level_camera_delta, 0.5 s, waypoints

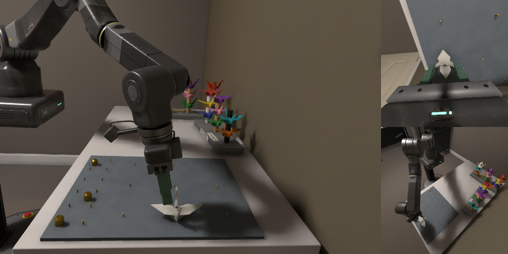R -29 309 505, 21 98 2, -10 0 100, 48. Base. Camera 381, 2 31 95, 100 -7 0

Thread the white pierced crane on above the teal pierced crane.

R500539500 B500500500
